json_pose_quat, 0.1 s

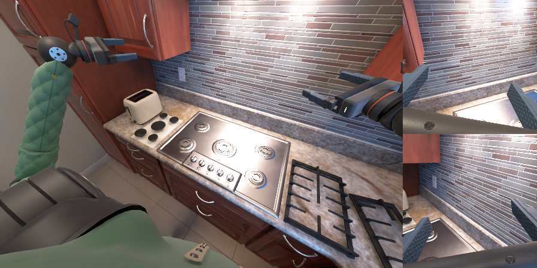R 647 -127 531, 76 65 -7, 63 -70 33, 110. L 562 573 578, 91 -40 -7, -41 -88 -26, 110. Base. Head 26 44. Camera 133 38 702, 65 32 -69, 44 -90 0
{"right": {"position": [0.647, -0.127, 0.531], "rotation": [0.125, -0.636, -0.363, -0.669], "gripper": 0.110}, "left": {"position": [0.562, 0.573, 0.578], "rotation": [0.054, 0.690, -0.243, 0.679], "gripper": 0.110}, "base": [0.000, 0.000, 0.000], "head": [0.451, 0.760]}

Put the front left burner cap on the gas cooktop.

{"right": {"position": [0.647, -0.132, 0.530], "rotation": [0.127, -0.636, -0.362, -0.670]}, "left": {"position": [0.562, 0.568, 0.580], "rotation": [0.053, 0.690, -0.243, 0.680]}, "base": [-0.001, 0.009, 0.019]}
